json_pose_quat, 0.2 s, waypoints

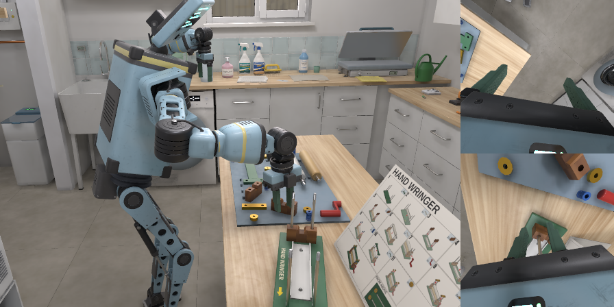R 242 -638 111, 5 -6 -100, 100 7 4, 36. L 388 304 335, 0 1 -100, 0 100 1, 110. Base. Camera -334 -1443 689, 41 83 -38, 89 -45 -1
{"right": {"position": [0.242, -0.638, 0.111], "rotation": [0.040, 0.680, 0.732, -0.007], "gripper": 0.036}, "left": {"position": [0.388, 0.304, 0.335], "rotation": [0.002, 0.000, -1.000, -0.003], "gripper": 0.110}, "base": [0.000, 0.000, 0.000]}

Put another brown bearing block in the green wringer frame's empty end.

{"right": {"position": [0.254, -0.627, 0.109], "rotation": [0.007, 0.788, 0.615, 0.005]}}
